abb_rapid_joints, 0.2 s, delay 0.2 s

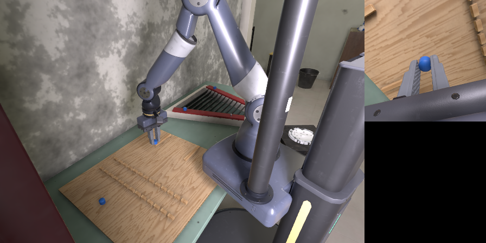R joints -38 38 103 1 38 31, 364 242 102, 0 1 -100, -12 99 1, 19. Torso joints 529. Base. Camera -269 546 615, 70 -49 -53, -59 -81 -3
MoveAbsJ [-38.2,38.5,103.4,0.9,38.0,30.5], vmax, fine, tool0;
g_MoveTo 18.9;
Set_torso [529.4];
Set_base [0.0,0.0,0.0];

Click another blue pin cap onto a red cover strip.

MoveAbsJ [-23.7,34.6,110.7,0.4,34.7,16.4], vmax, fine, tool0;
g_MoveTo 0.4;
Set_base [0.0,-0.1,0.0];
